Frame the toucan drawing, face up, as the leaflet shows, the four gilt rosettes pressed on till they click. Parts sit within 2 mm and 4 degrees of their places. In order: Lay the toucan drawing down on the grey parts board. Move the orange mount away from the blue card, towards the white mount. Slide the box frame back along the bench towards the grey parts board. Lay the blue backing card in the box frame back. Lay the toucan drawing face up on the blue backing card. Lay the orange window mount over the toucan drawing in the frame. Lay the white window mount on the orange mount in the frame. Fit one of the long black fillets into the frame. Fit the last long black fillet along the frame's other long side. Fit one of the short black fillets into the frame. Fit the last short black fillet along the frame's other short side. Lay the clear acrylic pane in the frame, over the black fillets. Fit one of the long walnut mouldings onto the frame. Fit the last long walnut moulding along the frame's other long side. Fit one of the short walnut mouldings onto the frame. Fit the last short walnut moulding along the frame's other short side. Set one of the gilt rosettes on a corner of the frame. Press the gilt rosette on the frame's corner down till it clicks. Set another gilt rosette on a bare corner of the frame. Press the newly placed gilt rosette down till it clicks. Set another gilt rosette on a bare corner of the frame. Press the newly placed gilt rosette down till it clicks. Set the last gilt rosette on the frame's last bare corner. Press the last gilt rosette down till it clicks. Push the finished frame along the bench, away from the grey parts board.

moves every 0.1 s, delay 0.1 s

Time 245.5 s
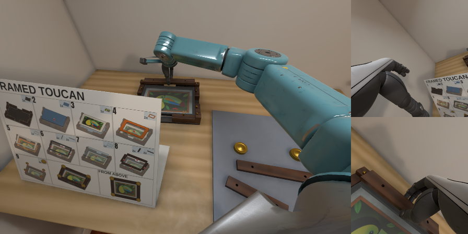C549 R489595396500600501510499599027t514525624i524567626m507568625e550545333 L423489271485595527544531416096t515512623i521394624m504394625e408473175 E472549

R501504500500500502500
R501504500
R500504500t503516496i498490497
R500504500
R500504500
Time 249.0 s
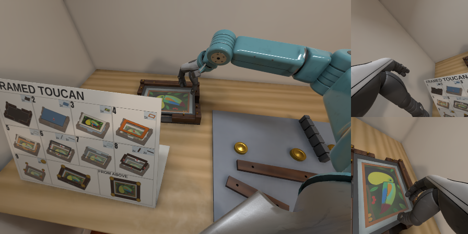C549 R512587369499600500437499578042t515518624i523575626m507575625e595540320 L423489271486595527544531416096t515512623i521394624m504394625e408473175 E472549

R519498478499481500500
R519499478499481500500
R519499477500481500500
R519500477500481499500
R519500478500481499500
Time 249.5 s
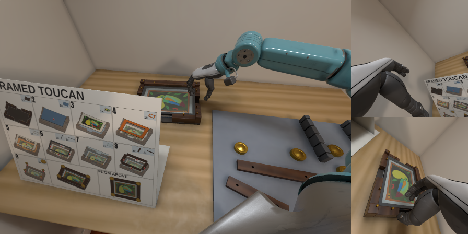C549 R522586357499600500414499551042t515518624i523575626m507575625e606538310 L423489271486595527544531416096t515512623i521394624m504394625e408473175 E472549

R518500478499480500500
R518500478499480500500
R519500478500481500500
R519500477500481500500
R519501477499481499500
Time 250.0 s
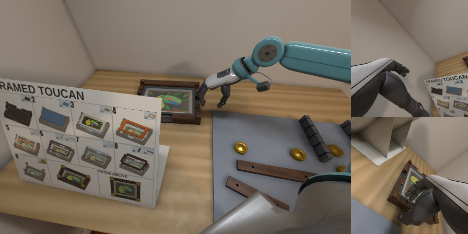C549 R531586347499600500402499522042t515518624i523575626m507575625e613535303 L423489271485595527544531416096t515512623i521394624m504394625e408473175 E472549

R518501478499480499500
R518500478500480500500
R519500478500481500500
R519500477500481500500
R519501477499480499500
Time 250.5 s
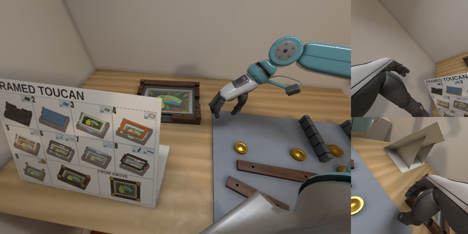C549 R542586333499600500401499483042t515518624i523575626m507575625e618532294 L423489271485595527544531416096t515512623i521394624m504394625e408473175 E472549

R519501478499480499500
R519501478500481500500e506499489
R519503477500481500500e505500489
R518505477500481500500
R518507478500481499500
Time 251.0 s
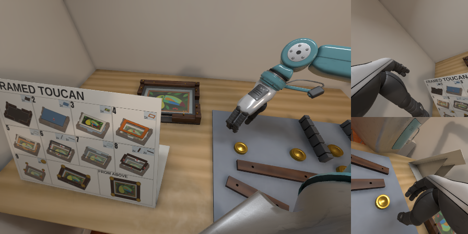C549 R552587321499600500414499449042t515518624i523575626m507575625e621531288 L423489271485595527544531416096t515512623i521394624m504394625e408473175 E472549

R519508478500481499500
R519509477499481500500
R519509477499481500500
R518509478500480499500
R518508478500480499500
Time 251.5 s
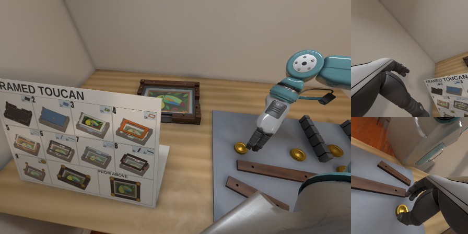C549 R562592309500600500437500423042t515518624i523575626m507575625e623529283 L423489271485595527544531416096t515512623i521394624m504394625e408473175 E472549

R519508477500481500500
R519509477500481500500
R519509478500481500500e503500489
R517508479500482499500
R515507481500484499500
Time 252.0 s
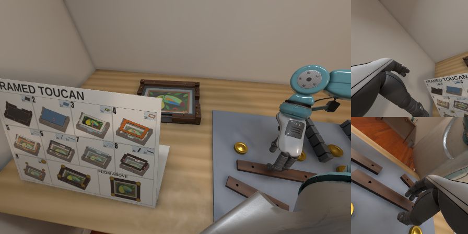C549 R571596299499600500464500407042t515518624i523575626m507575625e625527278 L423489271485595527544531416096t515512623i521394624m504394625e408473175 E472549

R511505486499488500500
R506502494
R501501499
hold
hold
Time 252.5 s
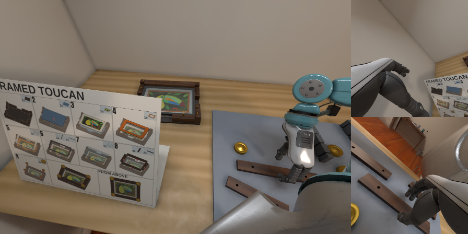C549 R574598294499600500477499403042t515518624i523575626m507575625e625527275 L423489271485595527544531416096t515512623i521394624m504394625e408473175 E472549

hold
R502501498500498500500
R504502496500496500500
R503501496
hold
hold
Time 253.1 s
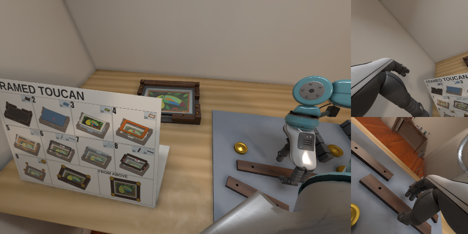C549 R575598293499600500481499402042t515518624i523575626m507575625e625526275 L423489271485595527544531416096t515512623i521394624m504394625e408473175 E472549

hold
R500506500501500499500
R500512500
R499514500
R500513501
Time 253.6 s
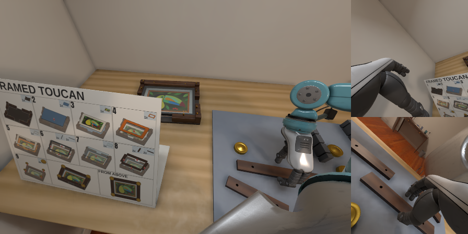C549 R575602293500600500481500402042t515518624i523575626m507575625e625526276 L423489271485595527544531416096t515512623i521394624m504394625e408473175 E472549

R500508500
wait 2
Ri500500499
Rt500503500i500496499m499497500
Rt500506500i500494500m499495500
Ri500496500
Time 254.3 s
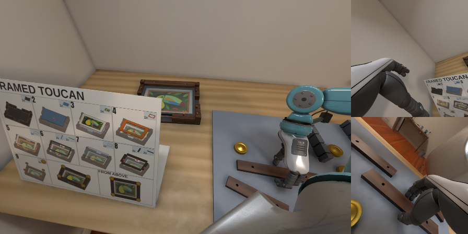C549 R575604293500600500481500402039t515519624i523573625m506573625e625527277 L423489271485595527544531416096t515512623i521394624m504394625e408473175 E472549

Rt500505500i500496500m500495500
Rt500504500i500495500m500495500
Rt500504500m500495500
Rt500501500i501500500m500499500
Rt500507498i500499499m500498498
Rt501513497i499496499m500495498
Rt501516496i499493498m500493497
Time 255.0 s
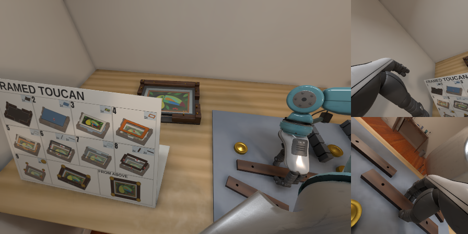C549 R575604293500600500481501402029t515525624i524569625m506568625e625527277 L423489271485595527544531416096t515512623i521394624m504394625e408473175 E472549

R499499500
R498495501t501515496i499492498m500491497
R495491503
R488487508
R478485513500499499500
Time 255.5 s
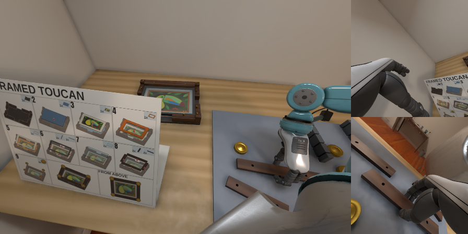C549 R574602293500600501481501402027t515526624i524568625m507568625e625527278 L423489271485595527544531416096t515512623i521394624m504394625e408473175 E472549

R467487520
R459491525499498499500
R455493528
R454494529500498500500
R454494529
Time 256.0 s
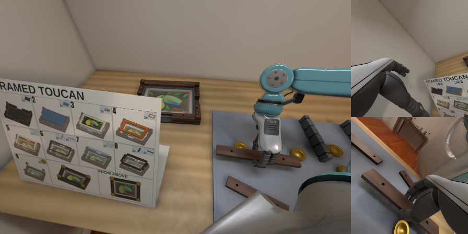C549 R554596306502600500483500401027t515526624i524568625m507568625e613536303 L423489271485595527544531416096t515512623i521394624m504394625e408473175 E472549

R454495529500498499500e460512544
R453495529
R453494529501498499500
R454494528
R454494528501498500500
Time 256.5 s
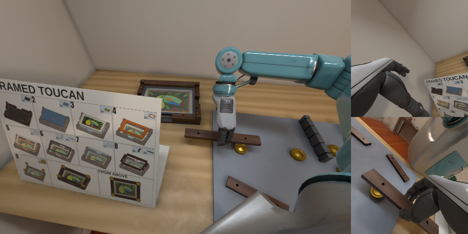C549 R532593319504600499486500401027t515526624i524568625m507568625e595541320 L423489271485595527544531416096t515512623i521394624m504394625e408473175 E472549

R454494529500498500500
R454495529500498499500e447498520
R454495529
R454494529501498500500
R455495528501498500500
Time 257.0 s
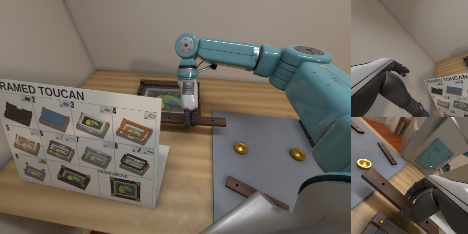C549 R505590336505600499489499401027t515526624i524568625m507568625e561542333 L423489271485595527544531416096t515512623i521394624m504394625e408473175 E472549

R458498526501498499500
R468502520
R478506514
R488507509
R493505505
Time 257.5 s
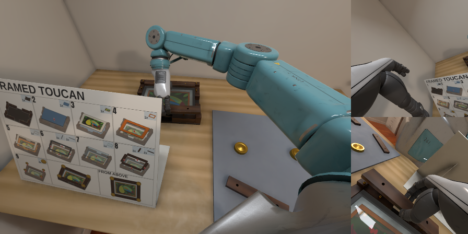C549 R488591347506600499492500400027t515526624i523568625m507568625e539542332 L423489271485595527544531416096t515512623i521394624m504394625e408473175 E472549

R497502503
hold
hold
hold
R500501500500499500500
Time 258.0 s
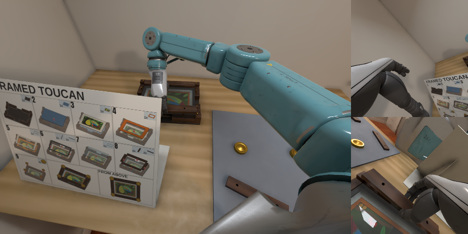C549 R486592348506600500492500400027t515526624i524568625m507568625e538542332 L423489271485595527544531416096t515512623i521394624m504394625e408473175 E472549

R500503500499499500500
R499505500499499500500
R499505500
R499505500500500501500
R499504500500500502500
